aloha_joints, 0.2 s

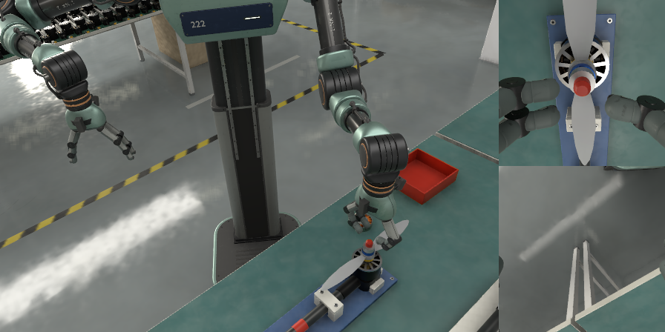R joints -19 80 136 69 -83 -45, 322 -352 294, 0 0 -100, 0 100 0, 126, tips 0 -75 146, 12 74 147, -12 74 147. L joints 28 4 74 4 -102 -151, 561 271 171, -1 1 -100, 86 51 0, 32, tips 0 26 129, 12 -24 130, -12 -24 130. Torso joints 889. Base. Camera 1121 46 868, -77 -3 -64, 4 99 -10
[0.483, 0.077, 1.299, 0.064, -1.785, -2.633, 0.26, 0.000, 0.026, 0.129, 0.012, -0.024, 0.130, -0.012, -0.024, 0.130, -0.340, 1.399, 2.369, 1.210, -1.453, -0.781, 1.00, 0.000, -0.075, 0.146, 0.012, 0.074, 0.147, -0.012, 0.074, 0.147, 0.889, 0.000, 0.000, 0.000]

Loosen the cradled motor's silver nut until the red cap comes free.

[0.481, 0.080, 1.295, 0.074, -1.779, -2.894, 0.26, 0.000, 0.026, 0.129, 0.012, -0.024, 0.131, -0.012, -0.024, 0.131, -0.340, 1.398, 2.369, 1.209, -1.454, -0.781, 1.00, 0.000, -0.075, 0.146, 0.012, 0.074, 0.147, -0.012, 0.074, 0.147, 0.889, 0.000, 0.000, 0.000]
